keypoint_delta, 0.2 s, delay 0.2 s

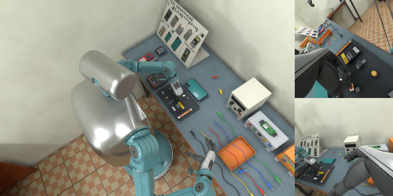R 67 998 215, -43 57 69, 85 0 53, 96, tips 15 -12 123, 21 106 124, 4 106 125. L -12 1200 591, 0 100 0, -51 0 86, 1, tips 18 -34 106, 18 -56 108, 7 -44 65. Base. Camera 1224, -16 88 44, 98 17 0

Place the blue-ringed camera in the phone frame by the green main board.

R500500500t500500500 L490484564502501496498501504t500496498i501504498m500500500 B500500500
